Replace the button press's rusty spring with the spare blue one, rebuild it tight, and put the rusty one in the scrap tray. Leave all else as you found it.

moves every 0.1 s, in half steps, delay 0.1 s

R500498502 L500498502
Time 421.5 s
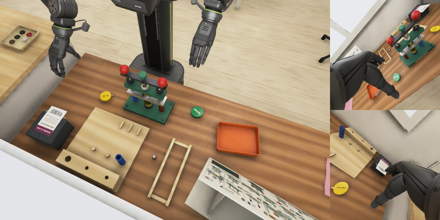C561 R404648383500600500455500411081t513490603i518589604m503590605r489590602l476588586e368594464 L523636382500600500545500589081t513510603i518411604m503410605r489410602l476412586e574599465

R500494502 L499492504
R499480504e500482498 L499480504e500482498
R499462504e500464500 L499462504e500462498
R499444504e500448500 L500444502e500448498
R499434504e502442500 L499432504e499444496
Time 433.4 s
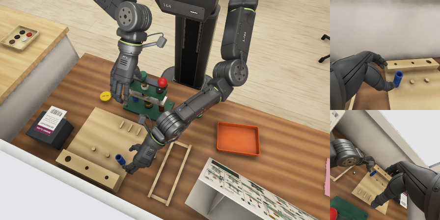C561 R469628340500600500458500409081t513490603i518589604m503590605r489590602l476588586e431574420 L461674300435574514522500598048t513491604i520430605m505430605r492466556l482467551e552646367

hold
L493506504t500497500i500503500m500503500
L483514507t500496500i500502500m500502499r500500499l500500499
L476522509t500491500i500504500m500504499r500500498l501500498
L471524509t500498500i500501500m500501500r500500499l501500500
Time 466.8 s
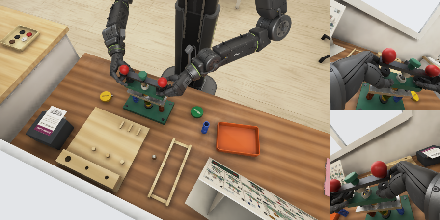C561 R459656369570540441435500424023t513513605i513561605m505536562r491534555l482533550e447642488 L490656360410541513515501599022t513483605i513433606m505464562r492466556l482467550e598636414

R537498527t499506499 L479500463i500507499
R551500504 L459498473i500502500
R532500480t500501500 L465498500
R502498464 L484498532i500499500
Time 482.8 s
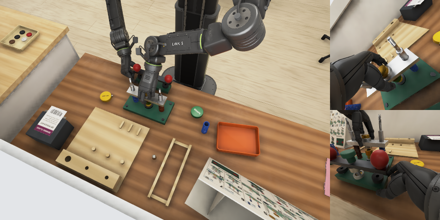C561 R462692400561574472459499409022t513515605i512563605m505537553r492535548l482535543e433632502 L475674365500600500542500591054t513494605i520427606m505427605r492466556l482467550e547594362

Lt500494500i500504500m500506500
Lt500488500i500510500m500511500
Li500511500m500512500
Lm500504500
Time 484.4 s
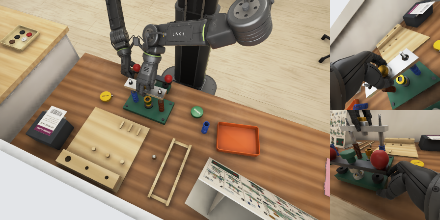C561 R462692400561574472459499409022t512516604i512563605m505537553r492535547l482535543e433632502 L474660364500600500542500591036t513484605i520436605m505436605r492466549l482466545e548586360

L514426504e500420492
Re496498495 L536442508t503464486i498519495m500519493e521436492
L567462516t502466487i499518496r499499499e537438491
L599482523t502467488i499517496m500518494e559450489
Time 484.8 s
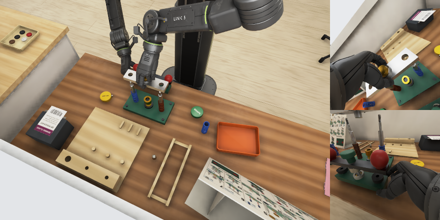C561 R462693400561574472459499409022t512516604i512563605m505537553r492535547l482535543e433631502 L477649365500600500542500591036t513484605i520436605m505436605r492465548l482465543e548572358

L619490527m499518494r500499499e580464489
L629496529t502468488i498516496e596484493
L630500530t503469489m499517494r500499500e601494497
L630504530t503466488i498517496m499519494
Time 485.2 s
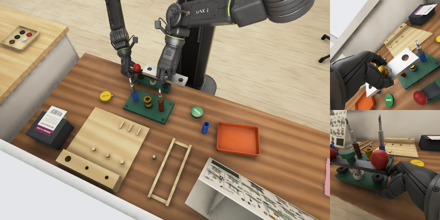C561 R462693400561574472459499409022t512516604i512563605m505537553r492535547l482535543e433631502 L497648369500600499542501591036t512485605i520436605m505436605r492464547l482465543e560566356

L624520532t504463486i498518496m499520493
L615544529t504463485i498519495
L593574525e584568517
L563598517e572600525
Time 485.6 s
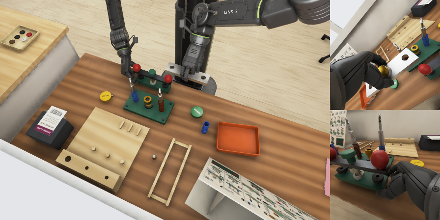C561 R462693400561574472459499409022t512516604i512563605m505537553r492535547l482535543e433632502 L517653373500600500542501591036t512485605i520436605m505436605r492464547l482465543e577569357

R499500502 L537616512e555620532
L519626507e540626538
L509624503e528618544
L505614503e520606546
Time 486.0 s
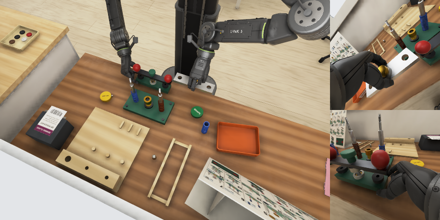C561 R462693400561574472459500409022t512516604i512563605m505537553r492535547l482535543e433632502 L523673375500600500542500591036t513484604i520436605m505436605r492464547l482465543e587587361

L503596503e511582538
L501572504
L501544502
L501520502
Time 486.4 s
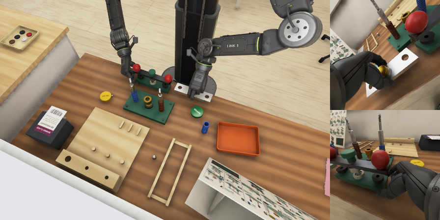C561 R462693400561574472459500409022t512516604i512563605m505537553r492535547l482535543e433632502 L523689375501600500542500591036t513484604i520436605m505436605r492464547l482465543e589602368

hold
L499500502
hold
hold
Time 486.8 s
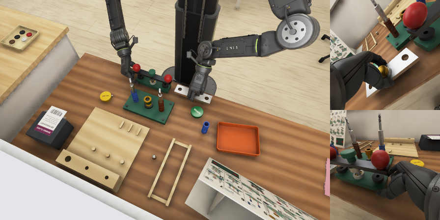C561 R462693400561574472459500409022t512516604i512563605m505537553r492535547l482535543e433632502 L523691375500600500542500591036t513484604i520436605m505436605r492464547l482465543e589604369

hold
L499506502
L499516502
L499524502502500499500
L499528502t503472491i499514497m500515495
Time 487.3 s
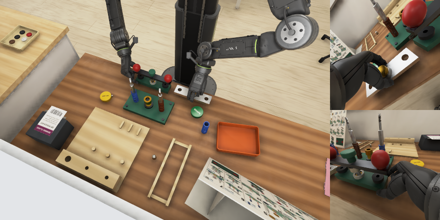C561 R462693400561574472459500409022t512516604i512563605m505537553r492535547l482535543e433632502 L523692375500600500542500591036t513484604i520436605m505436605r492464547l482465543e589605369

L499520502t501490499i500505500m500505499
L499510502499500498500t500501500i500499500m500499500
Lt500501500i500499500
L501500502t500501500i500498500m500498500
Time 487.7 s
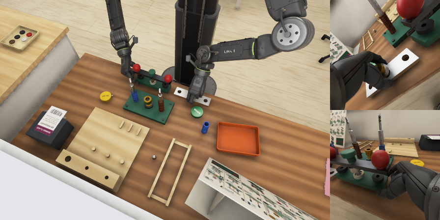C561 R462693400561574472459500409022t512516604i512563605m505537553r492535547l482535543e433632502 L523696375501600501542499591038t513487605i520436606m505436605r492464547l482465543e587607370

Li500497500m500497500
Lt500505499i500494500m500494500r500501501l500500501
Lt500510499i500487499m500488499r500500503l501502502
Lt500507499i499486499m500488499r500501503l500501504
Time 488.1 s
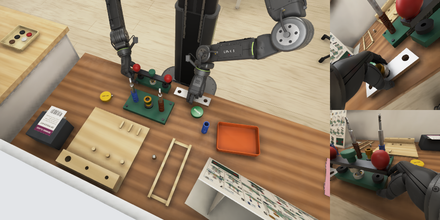C561 R462693401561574472459500409022t512516604i512563605m505537553r492535547l482535543e433632502 L523696375501600500542499591044t512489605i520433605m505432605r492464547l482465543e587607370

Lt500503500i499492499m500490499r500503504l500501503
L501496502i500501500m500499500r500501504
L501482502i500506501m500504501r500500504l500500501
L501462502m500506501l500500501
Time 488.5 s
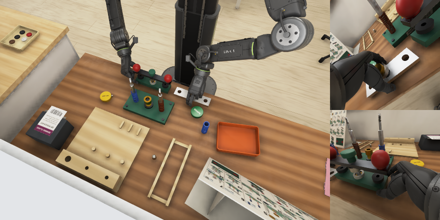C561 R462693400561574472459500409022t512516604i512563605m505537553r492535547l482535543e433632502 L523696375501600500542499591062t512496604i520421605m505420604r492467552l482467547e587607370

L498434501501500502500r500500502l500500501e517464487
L498414499501498504500t500496500i500502500l501500503e523452485
L486408489502494514500t500495500i500504500m500505500e528452488
L478414482505488524500m500505500e532460495
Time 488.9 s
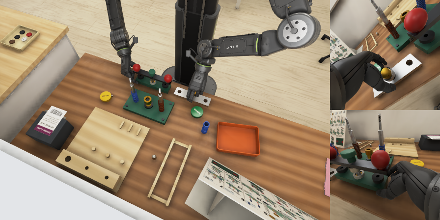C561 R462693401561574472459500409022t512516604i512563605m505537553r492535547l482535543e433632502 L523687375500600501541499591056t512495604i520426606m505426605r492466555l482467548e590602368

L467434474508482533500i501500500m500501500e527474500
L462454470509480537500t501489499i500505499m500504499r500500499l500500499
L459474466508478541500t500499500i500502500m500501500r500501500l500501500
L459486466508478541500t500493500i500504500m500505500r500500499
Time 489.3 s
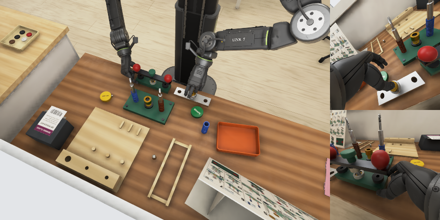C561 R462693401561574472459500409022t512516604i512563605m505537553r492535547l482535543e433632502 L517675371484599504533502594046t513489604i520430605m505430605r492466555l482467550e595597368

L459492466509478543500t500504500i500499500m500500501r500500501l500500501
L459494466509478543500t500504500m500499500
L459494466509478543500
L457496469509478543500e495524510
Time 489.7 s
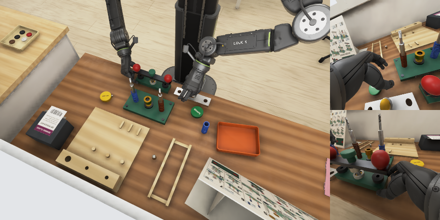C561 R462693401561574472459500409022t512516604i512563605m505537553r492535547l482535543e433632502 L510673365460592505520503598043t513488604i520432605m505432606r492466556l482467550e597599369

L452502470508478541500
L446510474507480538500
L442522482504484528500
L443534490503490518500
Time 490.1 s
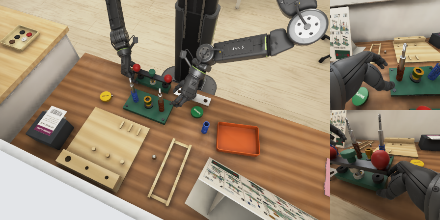C561 R462693401561574472459500409022t512516604i512563605m505537553r492535547l482535543e433632502 L501673360440580504508501600046t513490604i520431605m505431605r492466556l482467550e595604371

L447536497
L458534500e462542513
L473520502e479530513
hold
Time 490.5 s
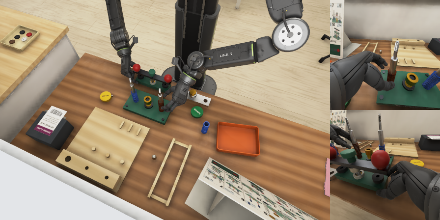C561 R462693401561574472459500409022t512516604i512563605m505537553r492535547l482535543e433632502 L492678358433575502503500600046t513490604i520431605m505431605r492466556l482467550e587611373

L497502503
hold
hold
Lt500493500i500506500m500505500
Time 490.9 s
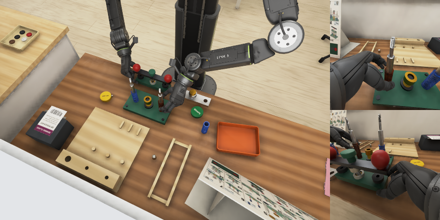C561 R462693401561574472459500409022t512516604i512563605m505537553r492535547l482535543e433632502 L490680358433575502503500600046t513490604i520431605m505431605r492466556l482467550e586613374

Lt500488500i500511500m500511500
Lt500488500i500512500m500512500
Lt500490500i500512500m500512500
Lt500498500i500503500m500501500
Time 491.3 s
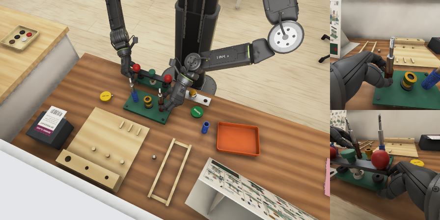C561 R462693401561574472459500409022t512516604i512563605m505537553r492535547l482535543e433632502 L490680358433575502503500600024t513479604i520442605m505442605r492466556l482467550e586613374

Lt500497499i500501499m500502499r500500499l500500499
Lt501493498i499502499m500502498r500500497l501500498
hold
L501490502i499505499m500503499l501500498
L501476502r500500498l500500498
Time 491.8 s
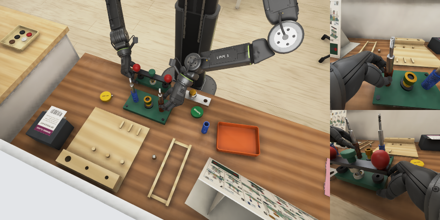C561 R462693401561574472459500409022t512516604i512563605m505537553r492535547l482535543e433632502 L490680358433575502503500600019t513476604i520444605m505446604r492466554l483467549e586613374

L501452502i500505499r500500498l500500498
L502426501t501494499m500503500r500500498l500500498e516464483
L502404501r500500498l500500498e518454478
L501388502t501493498r500500498e519446473
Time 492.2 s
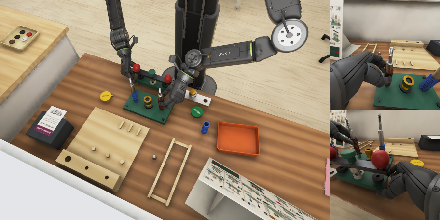C561 R462693401561574472459500409022t512516604i512563605m505537553r492535547l482535543e433632502 L490673358433575502503500600018t513476604i520445605m505446604r492466551l482467546e588611372

L501382502t501492498i499505499m500503499r500500498l500499498e518446476
L499378502e516444477
L501376502e515442479
L502376499r500499499l500499499e513440480
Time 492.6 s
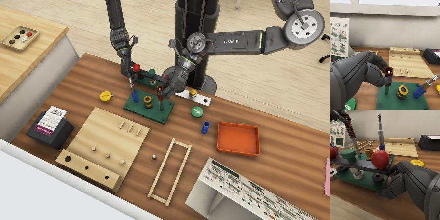C561 R462693401561574472459500409022t512516604i512563605m505537553r492535547l482535543e433632502 L490654358434575502503500600018t513476604i520445605m505447605r492466549l482466544e591602368

L516396483500494500500e521444486
L538430451499484498500e532454497
L559468424499474498500e542466508
L573496408499470498500r499499499e546476516
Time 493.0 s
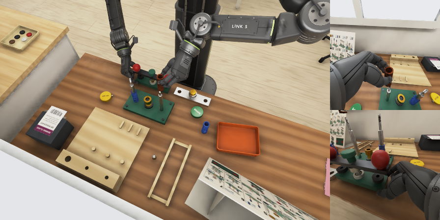C561 R462693401561574472459500409022t512516604i512563605m505537553r492535547l482535543e433632502 L493637355434575500499500600018t513476604i520445605m505447605r492466548l482465543e595592366

L571526410499470498500e536492516
L559560426499476498500e521510515
L543592448499482498500
L523614472499490498500
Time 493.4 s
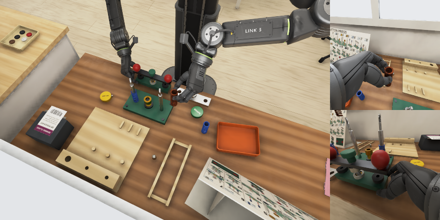C561 R462693401561574472459500409022t512516604i512563605m505537553r492535547l482535543e433632502 L504640340435576489483500599018t513476604i520445605m505447605r491465547l482465543e601590368

L510626491
L502630501e468562512
L501626504e466560512
L501618504e464556513
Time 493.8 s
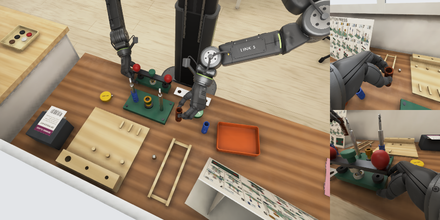C561 R462693401561574472459500409022t512516604i512563605m505537553r492535547l482535543e433632502 L507660335437576486479500598018t513476604i520445605m505447605r491465547l482465543e599599370

L502600506e470554517
L500576506e479550521
L500548506e487538519
L499524504e493524512
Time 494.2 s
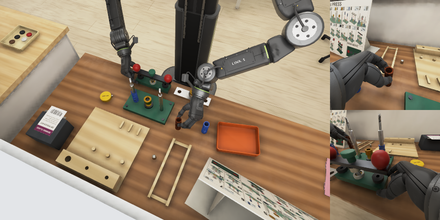C561 R462693401561574472459500409022t512516604i512563605m505537553r492535547l482535543e433632502 L507677335437576486479500598018t513476604i520445605m505447605r491465547l482465543e594608373

L501508502
hold
hold
hold
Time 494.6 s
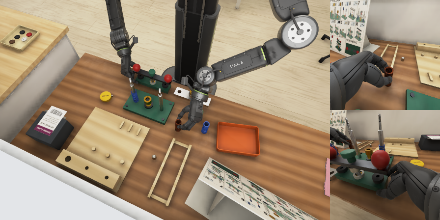C561 R462693401561574472459500409022t512516604i512563605m505537553r492535547l482535543e433632502 L507681336437576486479500598018t513476604i520445605m505447605r491465547l482465543e594611375

L501506504
L499514504
L499518504498500501500
L499518502t500495499i500504499r500499500
Lt500498500i500501500m500501500
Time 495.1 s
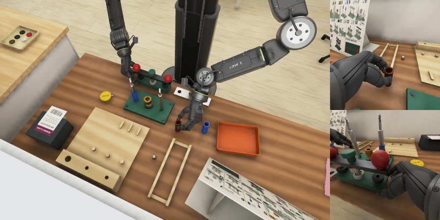C561 R462693401561574472459500409022t512516604i512563605m505537553r492535547l482535543e433632502 L507683336437576486479500598018t513476604i520445605m505447605r491465547l482465543e593612375

Lt500501500i500499500m500499500r500501500
Lt500501500i500498500m500498500r500501500
Lt500502500i500498500m500498500
Lt500502500i500498500m500497500
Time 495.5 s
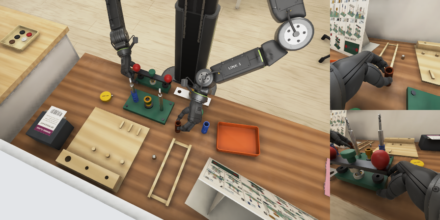C561 R462693401561574472459500409022t512516604i512563605m505537553r492535547l482535543e433632502 L507684336436576486479501598021t512478604i520444605m505445605r491465547l482465543e592613376

Lt500506500i500495500m500493500r500500501l500500501
Lt500511500i500490500m500488500l500501503
Li500490500r500501505
Li500494500m500494500r500501504l501502503
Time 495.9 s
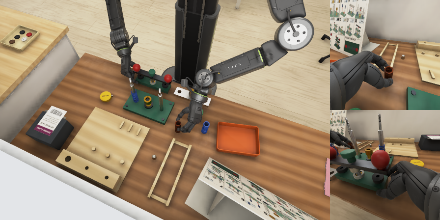C561 R462693401561574472459500409022t512516604i512563605m505537553r492535547l482535543e433632502 L507684336437576486479501598033t512483604i520438606m505438605r491465548l482466544e592613376

Ll501501503
Lm500499500r500500502l501501502
L503498503
L509488503r500500502l500500502
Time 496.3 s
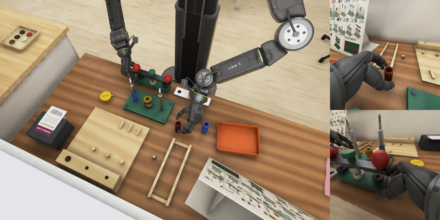C561 R462693401561574472459500409022t512516604i512563605m505537553r492535547l482535543e433632502 L507684336437576486479501598045t512489604i520432605m505432605r492466553l482467548e592613376

L518474505r500500502
L529458508
L541446511500498500500r500500501
L556444513500496500500
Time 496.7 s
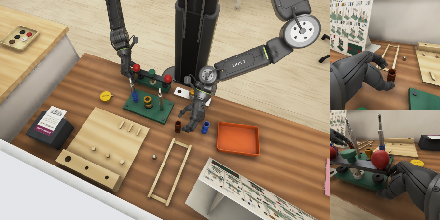C561 R462693401561574472459500409022t512516604i512563605m505537553r492535547l482535543e433632502 L510680337437576486479501598045t512490604i520432605m505432605r492466555l482467550e596611376

L569450513500492500500
L587464514501486502500
L605476515499482502500
L617484515499478502500
